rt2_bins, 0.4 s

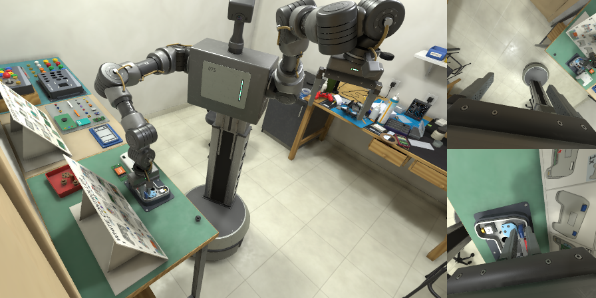R 545 -139 60, 0 0 -100, 90 -44 0, 18. L 481 412 617, 0 0 -100, 0 -100 0, 110. Camera 1126 328 914, -74 -21 -63, -37 92 12

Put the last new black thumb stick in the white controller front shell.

0 128 128 133 128 128 128 201 128 128 128 128 128 128 0
